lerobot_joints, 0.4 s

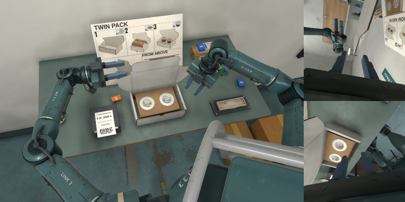R joints 84 39 -74 94 -81 93 -71, 473 -127 192, -8 26 -96, -80 -59 -9, 36. L joints 80 40 -90 57 0 73 81, 585 137 257, 0 -100 0, 100 0 -1, 40. Torso joints 426. Base. Camera 67 185 930, 46 -16 -87, -24 -97 5
{"right_j1.pos": 84.0, "right_j2.pos": 38.8, "right_j3.pos": -74.3, "right_j4.pos": 94.2, "right_j5.pos": -81.4, "right_j6.pos": 92.5, "right_j7.pos": -70.8, "right_grip.pos": 32, "left_j1.pos": 79.8, "left_j2.pos": 40.0, "left_j3.pos": -89.7, "left_j4.pos": 57.0, "left_j5.pos": -0.2, "left_j6.pos": 73.1, "left_j7.pos": 80.7, "left_grip.pos": 37, "t1.pos": 426.3, "forward.pos": 0.0, "left.pos": 0.0, "turn_left.pos": 0.0}

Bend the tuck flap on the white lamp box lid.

{"right_j1.pos": 86.8, "right_j2.pos": 38.0, "right_j3.pos": -70.6, "right_j4.pos": 73.1, "right_j5.pos": -76.9, "right_j6.pos": 93.1, "right_j7.pos": -61.8, "right_grip.pos": 32, "left_j1.pos": 79.8, "left_j2.pos": 40.1, "left_j3.pos": -89.7, "left_j4.pos": 57.2, "left_j5.pos": -0.3, "left_j6.pos": 72.9, "left_j7.pos": 80.8, "left_grip.pos": 37, "t1.pos": 426.3, "forward.pos": 0.1, "left.pos": 0.1, "turn_left.pos": 0.0}
